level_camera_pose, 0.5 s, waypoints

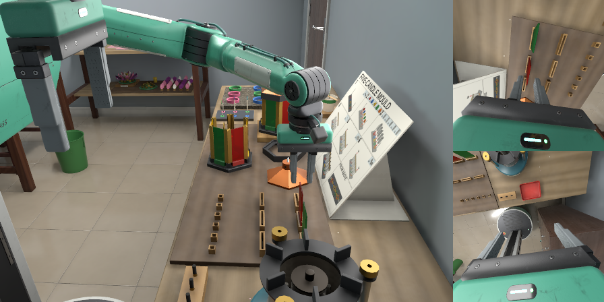R -164 142 375, 0 100 0, -7 0 -100, 110. L 154 428 702, 1 100 -1, -100 1 8, 24. Base. Camera 575, -2 45 89, 100 3 0
R459535344500600500493500400110 L538607426501600499400501508024 B500500500

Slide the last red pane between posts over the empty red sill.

L539616425501600500400501507024
